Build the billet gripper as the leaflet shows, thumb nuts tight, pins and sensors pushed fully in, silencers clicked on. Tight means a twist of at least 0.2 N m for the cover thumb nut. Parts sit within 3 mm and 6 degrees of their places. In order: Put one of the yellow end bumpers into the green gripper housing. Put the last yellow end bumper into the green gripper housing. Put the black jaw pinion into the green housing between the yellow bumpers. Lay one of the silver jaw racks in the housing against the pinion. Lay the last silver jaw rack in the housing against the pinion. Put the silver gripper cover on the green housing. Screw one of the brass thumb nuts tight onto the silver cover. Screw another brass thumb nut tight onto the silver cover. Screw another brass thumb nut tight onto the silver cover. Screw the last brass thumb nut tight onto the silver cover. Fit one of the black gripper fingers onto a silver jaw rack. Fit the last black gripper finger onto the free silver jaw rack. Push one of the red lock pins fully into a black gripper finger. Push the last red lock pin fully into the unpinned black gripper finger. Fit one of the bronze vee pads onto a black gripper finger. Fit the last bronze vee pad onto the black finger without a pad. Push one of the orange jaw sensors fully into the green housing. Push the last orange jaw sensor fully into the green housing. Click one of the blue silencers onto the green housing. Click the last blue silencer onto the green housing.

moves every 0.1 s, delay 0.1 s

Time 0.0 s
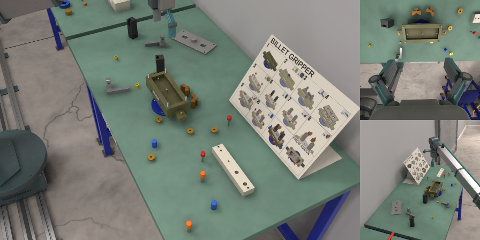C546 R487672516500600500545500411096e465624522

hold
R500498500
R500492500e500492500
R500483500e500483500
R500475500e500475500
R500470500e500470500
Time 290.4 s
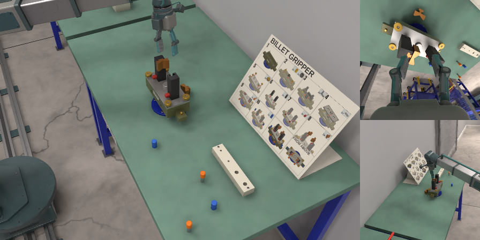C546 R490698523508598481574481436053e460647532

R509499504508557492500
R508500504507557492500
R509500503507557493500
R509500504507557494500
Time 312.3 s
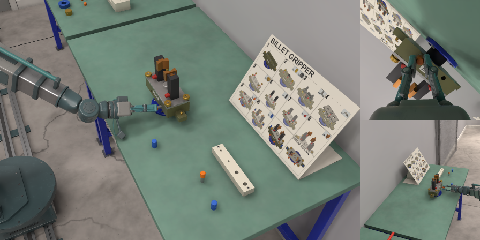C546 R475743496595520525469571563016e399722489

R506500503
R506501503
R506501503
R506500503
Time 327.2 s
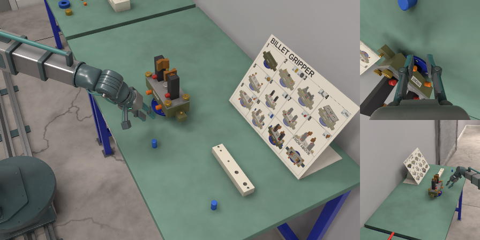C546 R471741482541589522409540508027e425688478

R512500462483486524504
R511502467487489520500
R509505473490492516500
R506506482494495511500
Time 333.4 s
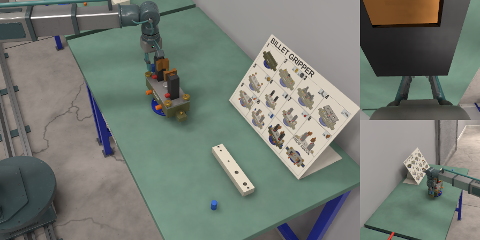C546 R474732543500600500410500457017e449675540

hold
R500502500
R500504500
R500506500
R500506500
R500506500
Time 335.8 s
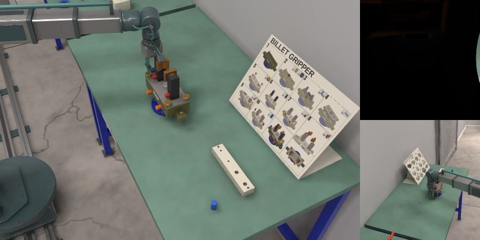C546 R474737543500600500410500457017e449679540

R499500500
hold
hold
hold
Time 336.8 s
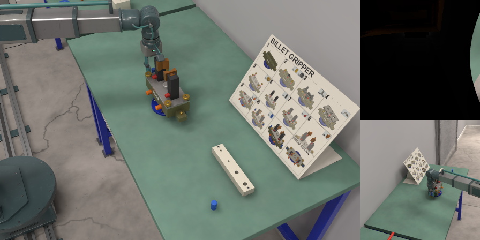C546 R474735543500600500410500457025e449678540

R500453501
R500447501
R501444500
R501443500
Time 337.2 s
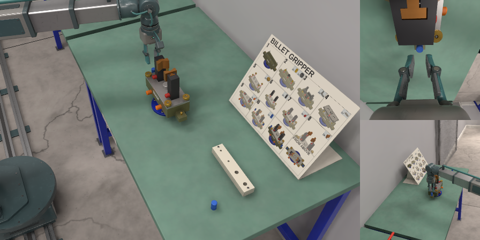C546 R474722543500600500410500457025e449664540

R500442500
R500442500
R500443499
R501446497
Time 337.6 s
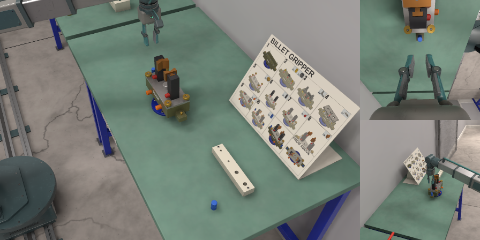C546 R474699543500600500410500457025e450646540

R504457489
R508471479500499500500
R514492464500497500500
R519507451500496501500
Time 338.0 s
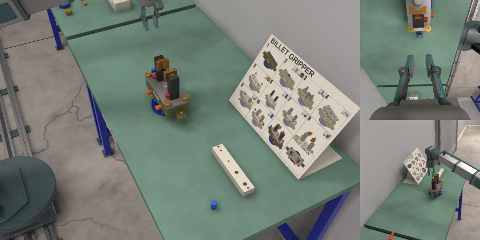C546 R475683541500600500410500457025e451632537

R522520442499495501500
R523526437499495500503
R523529436500495499500
R523529435500495499500
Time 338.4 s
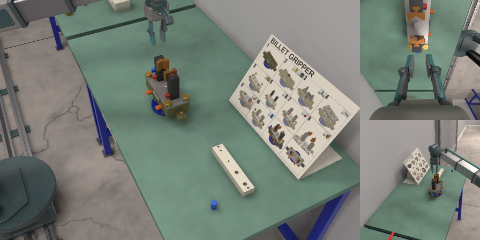C546 R482687520499600500413499451025e458636520

R524528436500495500500
R524528436499494500500
R524528436499494500500
R523529435499494500500
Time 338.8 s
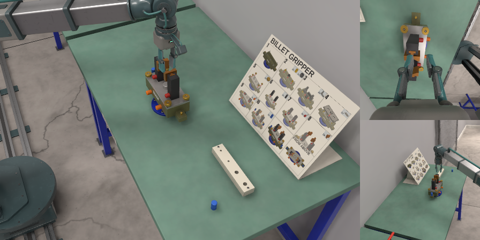C546 R490698497499600501416500446028e466645500

R523529435500493500500
R523529436500493499500
R523528436500493499500
R523528436499493499500
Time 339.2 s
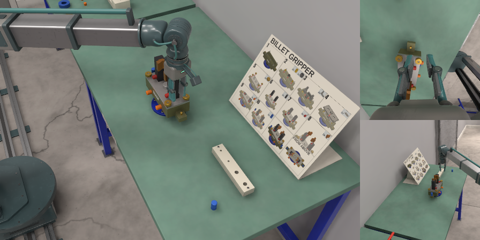C546 R498707476499600500420500440028e475654479

R524529436499492500500
R524529436499492500503
R524529436500492500500
R523529436500492500500
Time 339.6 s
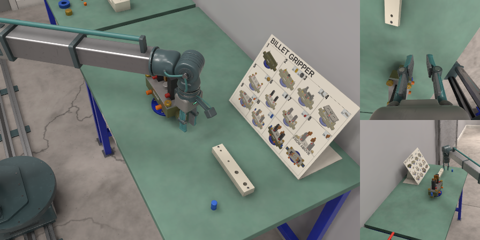C546 R507719450500600500427500431028e484663458

R523528435500491500500
R523528435499491500500
R523529436499491499500
R522529438500491499500
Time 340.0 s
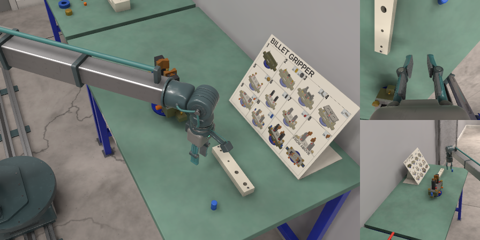C546 R514728429499600501434500425031e493673436

R520528446500492499500
R516525456500493500500
R511519470
R506513483499498500500
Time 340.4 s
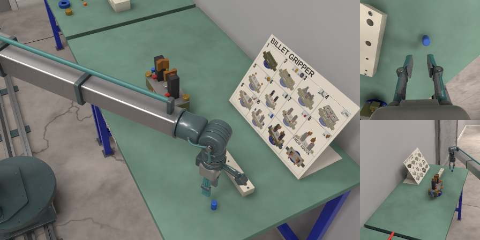C546 R522738408500600501443500418031e500682417

R503507493
hold
hold
hold
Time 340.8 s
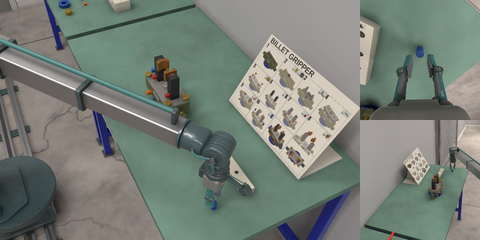C546 R524743401500600500445500417031e502685413

R500504500
R500508500
R500516500
R500520500
R500519500
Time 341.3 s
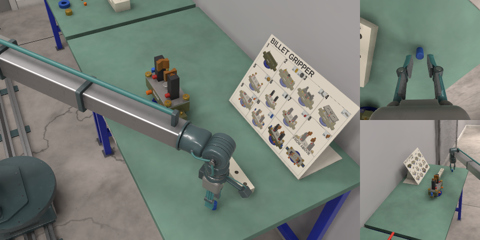C546 R524745401500600500445500417031e502687413

R500515500
R500508500
hold
hold
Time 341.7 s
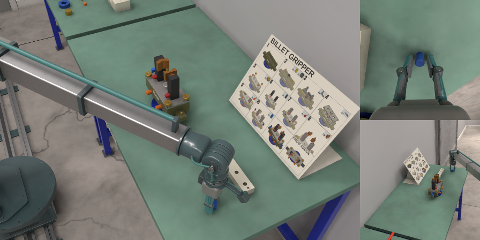C546 R524751401500600500445500417031e502693413

R500500500500499500469
hold
hold
hold
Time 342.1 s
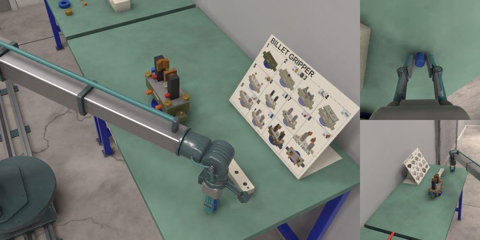C546 R524751401500600500446500416025e502693413

hold
hold
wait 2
R499497503500498500500
R498494508500493500500
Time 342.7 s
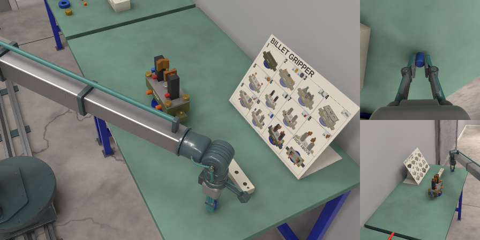C546 R524751401500600500446500416017e502693413

R494488520500483500500
R491485532500472500500
R487483546500460500500
R485483555500452500500
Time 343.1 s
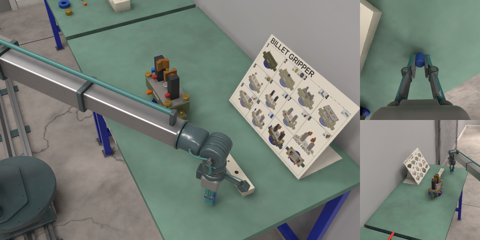C546 R522748407500600500462500408017e500689419

R483483561500447500500
R483483563501445500500
R482483563501443500500
R482483563500443500500
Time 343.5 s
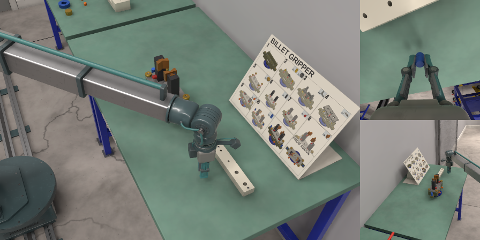C546 R517743425500600499516499401017e494684438

R482483564500443500500
R483483563500443500500
R483483563500442500500
R483484563500442500500
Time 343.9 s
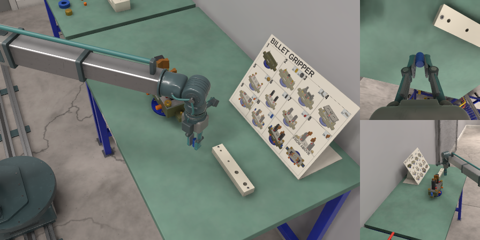C546 R511736452500600500582500443017e487678459

R483485562500444500500
R484487559500447501500
R486494549500455501500
R490500537501465500500
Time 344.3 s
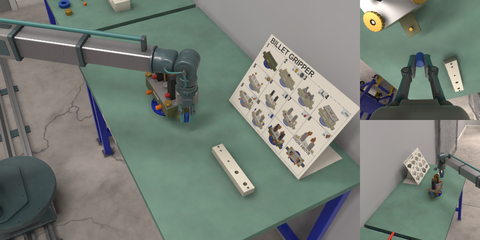C546 R505730474500600500600500510017e480673480

R494506522501478500500
R497508512501488500500
hold
R500503501
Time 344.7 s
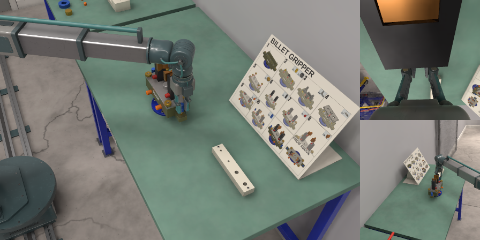C546 R502731484500600500591500541017e477674489

hold
hold
R500501500499500500500
R500503500
R500505500499500499500
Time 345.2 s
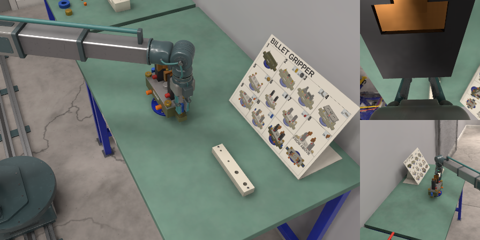C546 R502732485500600500590500543017e477675489

R500506500
R499506500499500500500
R500506500
R500507500
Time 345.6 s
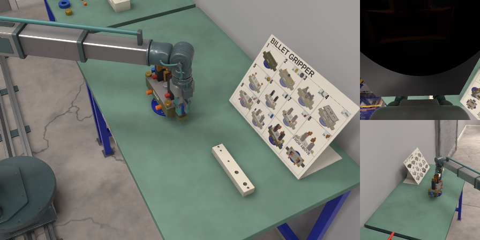C546 R502734485501600499590500543017e477677490

R500507500
R500506500
R500506500
R500506500
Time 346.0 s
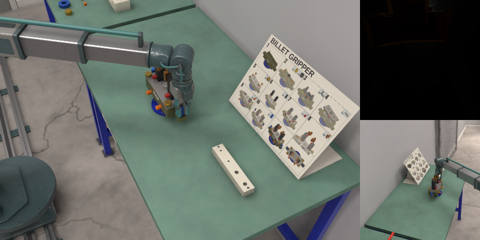C546 R502736485500600499590500543017e477679490

R500508500
R500509500
hold
hold
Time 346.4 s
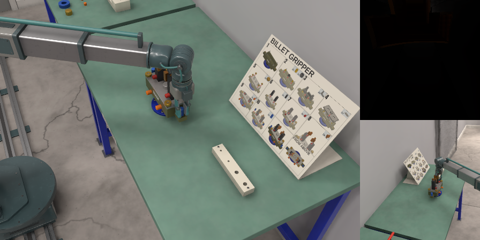C546 R502736485501600499590500543017e477679490

R500503500
R500498500
R500497500
hold
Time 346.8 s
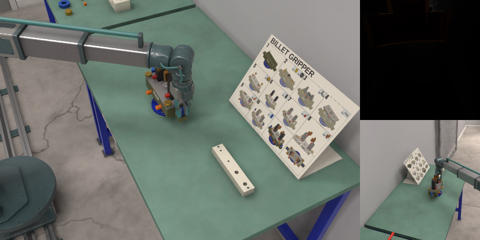C546 R502736485500600499590500543017e477679490

hold
R500498500500500500510
R500500500500500500508
hold
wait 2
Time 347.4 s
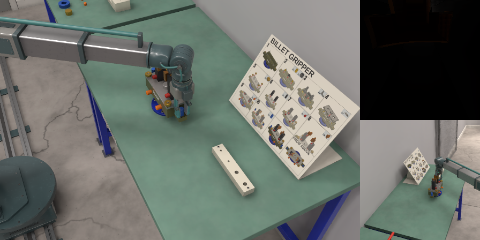C546 R502736485501600499590500544024e477679490

hold
hold
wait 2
R501495498500500500503
R502487496500500500510
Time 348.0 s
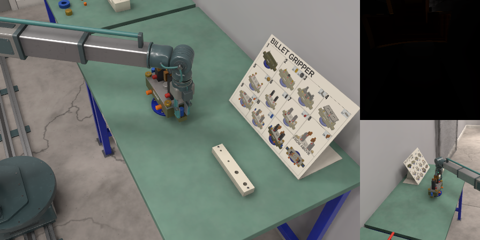C546 R502736485500600499590500543025e477679490

R504473492
R506460487500500500522
R509447481
R511440477500500500532
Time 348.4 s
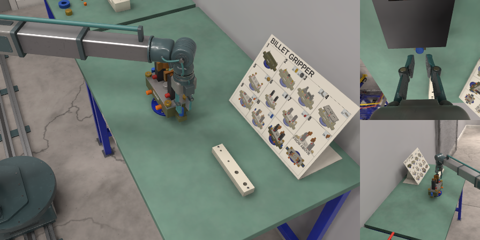C546 R504726481501600499590500544025e478672488

R512440477
R511445479500500500531
R508458484
R505472489
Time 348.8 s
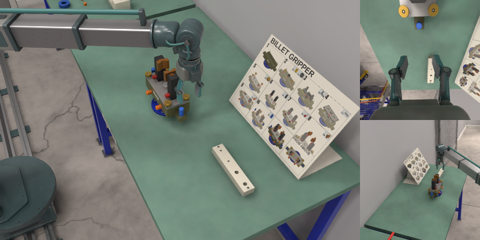C546 R508705473501600499590500543059e482653480

R502486495
hold
R501499499
hold
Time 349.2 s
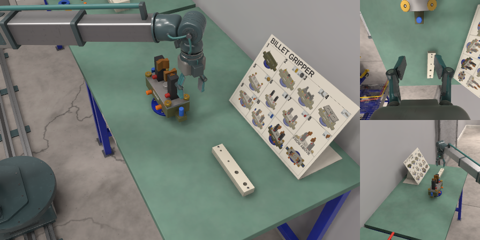C546 R508699471501600499590500543060e484646478

hold
hold
hold
hold
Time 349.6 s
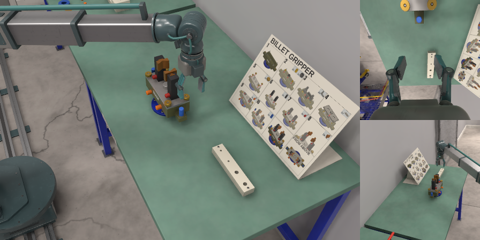C546 R509699471501600499590500543060e484646477

hold
hold
hold
hold
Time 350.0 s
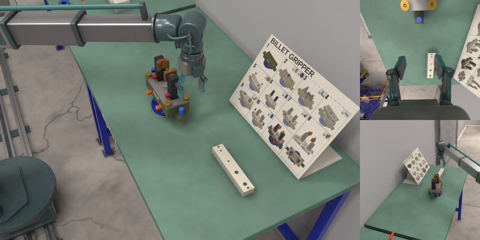C546 R509699471501600499590500543060e484646478

done
